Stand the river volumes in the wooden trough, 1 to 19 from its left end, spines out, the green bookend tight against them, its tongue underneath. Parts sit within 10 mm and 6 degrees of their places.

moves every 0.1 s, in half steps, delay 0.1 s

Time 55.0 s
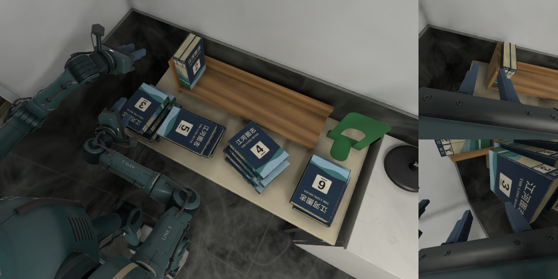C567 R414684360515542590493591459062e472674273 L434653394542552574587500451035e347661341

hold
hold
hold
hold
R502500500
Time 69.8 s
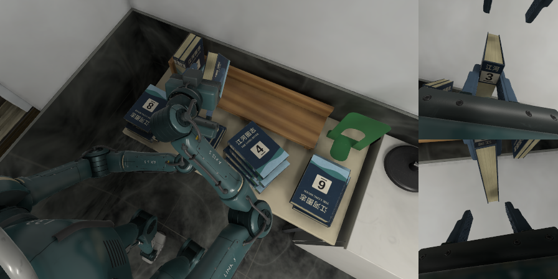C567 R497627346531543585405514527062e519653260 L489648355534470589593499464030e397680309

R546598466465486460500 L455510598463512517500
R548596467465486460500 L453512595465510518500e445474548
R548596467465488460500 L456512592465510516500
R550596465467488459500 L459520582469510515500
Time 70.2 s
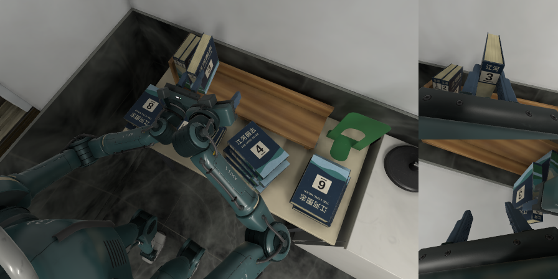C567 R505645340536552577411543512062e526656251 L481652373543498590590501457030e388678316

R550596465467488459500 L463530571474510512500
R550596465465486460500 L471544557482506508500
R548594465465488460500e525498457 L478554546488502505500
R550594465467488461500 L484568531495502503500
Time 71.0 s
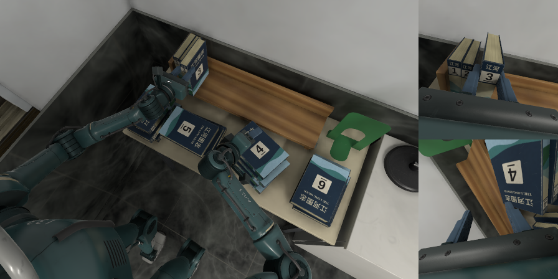C567 R527687326559558557455582464062e536658232 L472678393548521585587499451029e376676320

R510520492 L498516500502500500500
hold
L498496500
R500498500500500500500
hold
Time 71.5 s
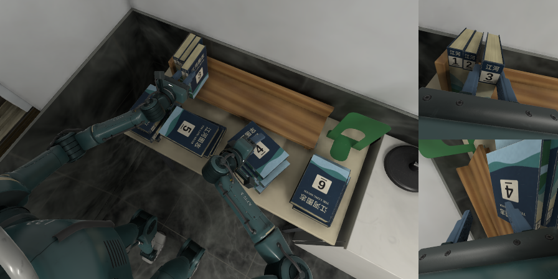C567 R529690325560558556458582460062e536658231 L472680393548522585587500451029e376676320

L500494500
L500492500
hold
L500494498
hold
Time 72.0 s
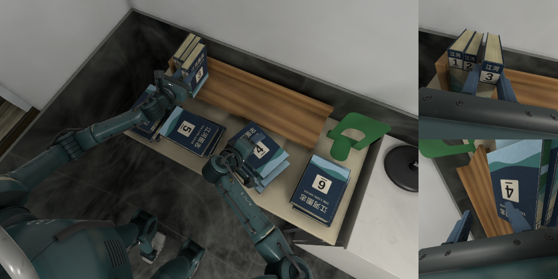C567 R529689325560558556458582460062e536658231 L472680393548522585587500451029e376676320

hold
L497506505504500499500
R502506500 L493514511
R515532512502504500500 L488520514504500501500
R528556521502508500500 L490516514506500501500
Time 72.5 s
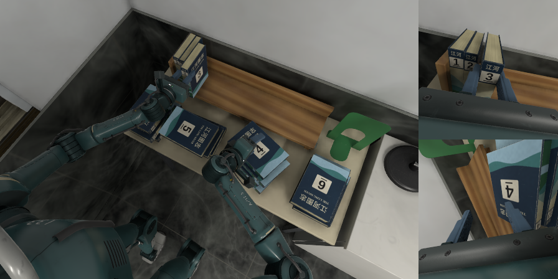C567 R529690325560558556458582461062e535659231 L472682394548521585587501451029e375677319

R522558518 L494516509504500499500
R508542508 L495514505501498496500
R498520501
R498510500 L498506501
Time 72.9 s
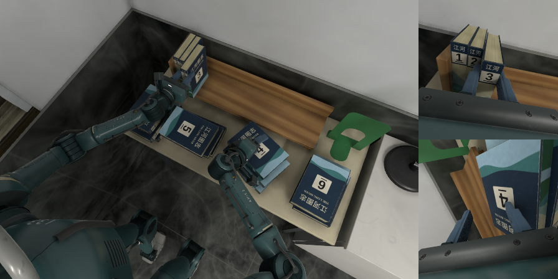C567 R533700328562557554457582463061e533662232 L471684396549519585587499450030e375678318

hold
hold
L500506502500500500512
hold
hold
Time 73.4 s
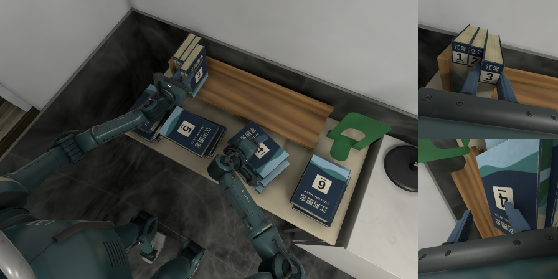C567 R533700328562557554457582463060e533662232 L471684396549519585587499450036e375678318

hold
R488510491e502498499 L490500481
R469510476 L472496448
R456510460 L480498433
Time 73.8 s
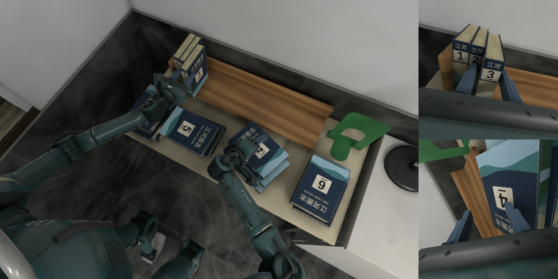C567 R531700327562557554457582463060e534662232 L469685393549519585587499450042e371679317

R451512457 L511508447
R461502465 L538512487
R478482480498500501500 L544510532
R484472475501500496500 L534502552
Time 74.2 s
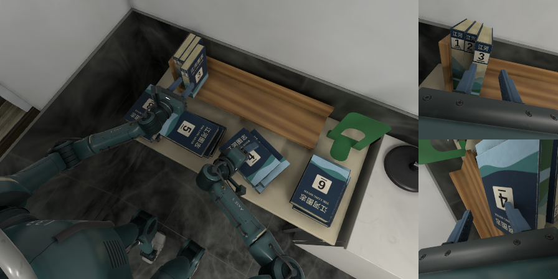C567 R524699320562556555457583463061e533664230 L470686385549519585587499450042e373682315

R472474454509500488500 L524502545
R457490431515500483500 L514498528
R451492424517500482500e497518470 L507498512
R462494439512502486500
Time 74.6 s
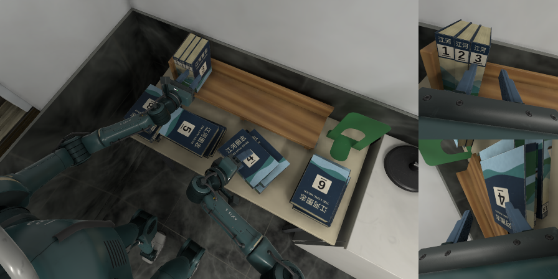C567 R518695312565549557463587468062e534665226 L476686394549519585587499450042e380678317

R483496471506502493500
hold
hold
hold
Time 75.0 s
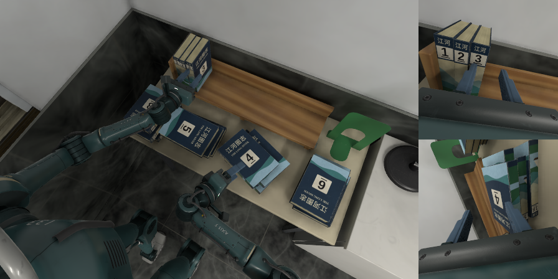C567 R513694304569542560468591473062e533667223 L476686394549519585587499450042e380678318

hold
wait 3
R498518500509500490500 L485484469
R496536499515498481500 L469468436e454520484
R493546496518498476500 L459460417
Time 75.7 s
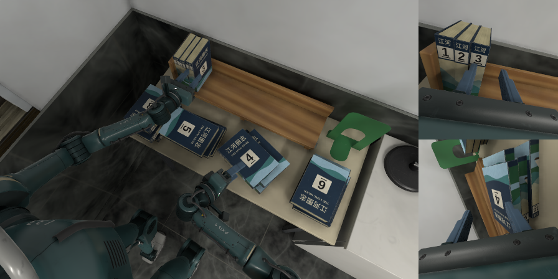C567 R513695304570539560470592475062e533668223 L475685392549519585587499450042e379679317

R493542494520500476500 L462462422
R493544494520500478500 L477476451
R497540497518498480500 L492492482
R512526511512498486500
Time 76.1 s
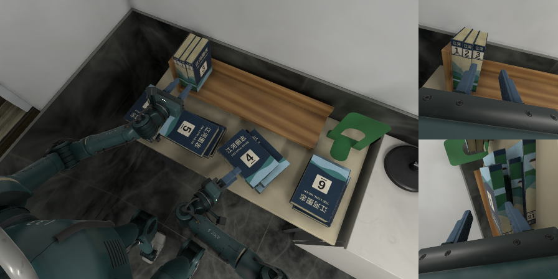C567 R512705303574516565488599490062e527675223 L468677377549519585587499450042e369682314

R530512526
R540502537
R539502535e509484513
R526500521
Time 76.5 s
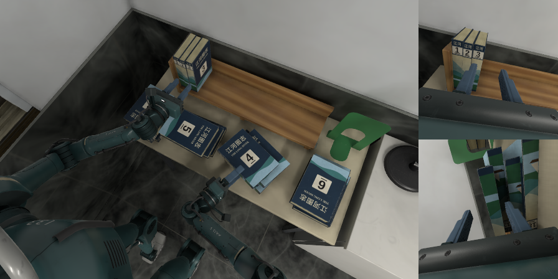C567 R517708307574510566492599493062e527675224 L468677377549519585587499450042e369682314

hold
R500500500500500500500
R500500500500500500460
R500502500500500500460
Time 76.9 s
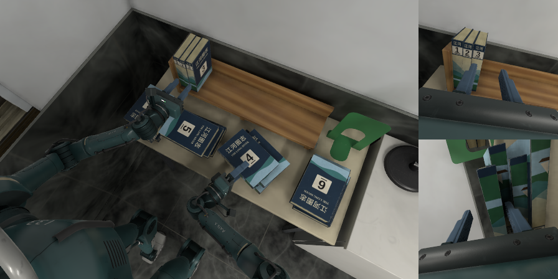C567 R520708310574510566492599493061e528673225 L468677377549519585587499450042e369682314

R500502500500500500460
R500500500500500500460
R500498500500500500460
hold
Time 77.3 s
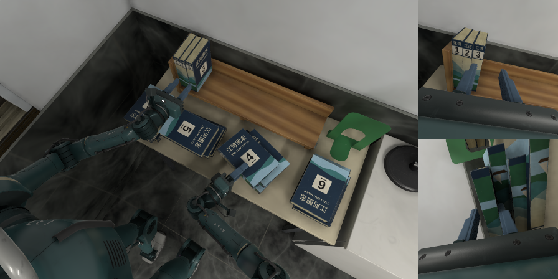C567 R520708310574510566492599493031e528673225 L468678377549519585587499450042e369682314

hold
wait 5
L500504500
hold
hold
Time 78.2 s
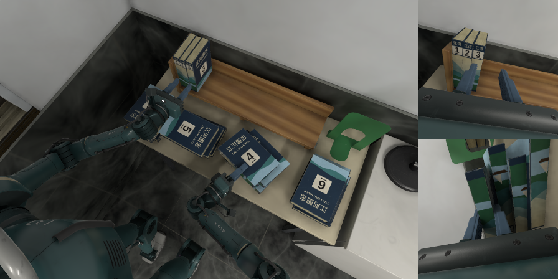C567 R520708310574511566492599493022e528673225 L468678377549519585587499450042e369682314

hold
R502474507
R509448515
R523422524506500493500 L500500500
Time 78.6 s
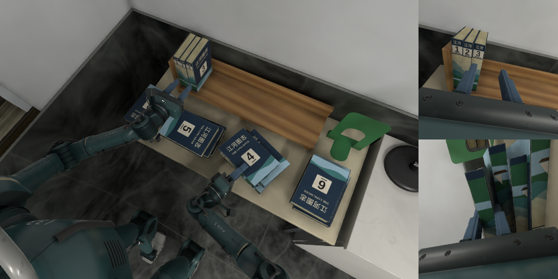C567 R520705311574511566492599492022e529671225 L468678377549519585587499450042e369682314

R532410529511500490500e524466510
R529408534515498491500e521464514
R515414539517498498500e514470518 L499494496498500500520
R485428550520494511500 L492466473484502490500
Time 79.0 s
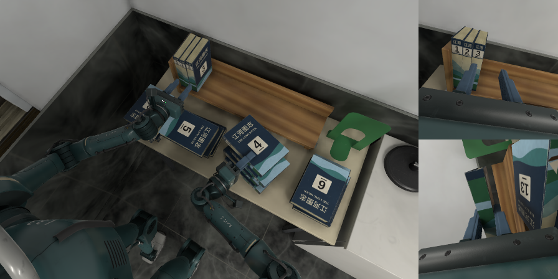C567 R525690316574505567496600497022e533666227 L468678377549519585587499450042e369682314

R458440560525490523500 L484434449468506481500
R438450565530486530500 L481416435459508475500
R433458568530486535500 L482414433455508474500
R430466571530486536500e466510553 L484416432455508474500
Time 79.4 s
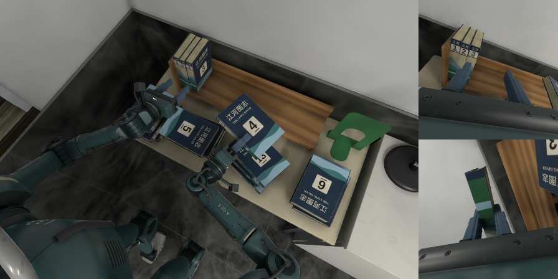C567 R517676330569504573478596515022e529666237 L465665367556531577583476450062e367679316

R428472573530484536500e462510554 L484414432455510474500
R426474574532484537500e456512551 L488418435457510475500
R424476574531484539500e448514549 L492426442460508478500
R424478572531484539500e447512548 L514456470469506484500
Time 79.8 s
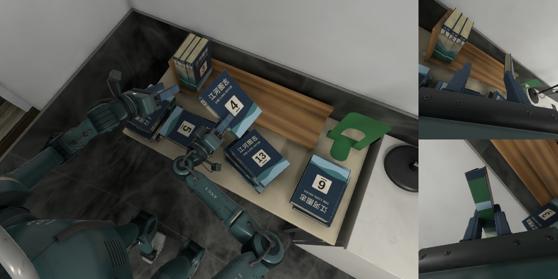C567 R502671345559506580451581530022e519668248 L462648353567541562573447456062e372677319

R429480567530486536500e448510543 L532484498480504489500
R454488544521490524500 L529502509489502495500
R482494516
hold
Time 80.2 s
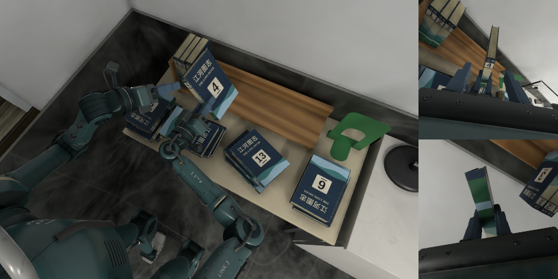C567 R490668357551504586432563538022e512669254 L466645352571545555568437463062e377676320

hold
L500500500
hold
L511506505
